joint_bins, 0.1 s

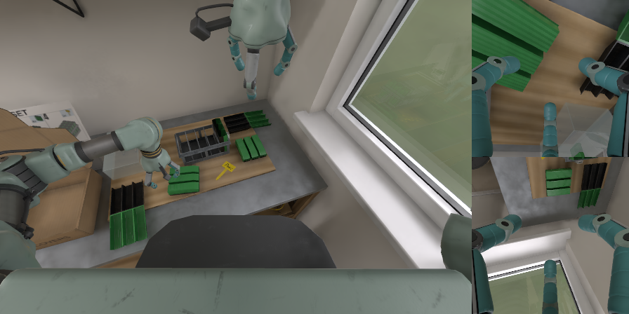R joints 129 18 -95 103 148 -112 135, 446 -41 488, 28 -8 -96, 93 -24 29, 75, tips 0 -46 147, 39 22 147, -39 23 147. L joints 60 50 -77 110 104 -115 76, 433 288 90, -3 13 -99, -93 35 7, 76, tips 0 46 147, 41 -24 147, -39 -23 147. Torso joints 473. Base. Head 0 54. Camera 101 2 679, 58 0 -81, 0 -100 0

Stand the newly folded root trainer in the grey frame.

128 128 128 128 128 128 128 135 128 128 128 128 128 128 128 128 128 116 135 142 124 131 153 101 135 128 128 128 128 128 128 128 128 128 128 128 128 128 128 128
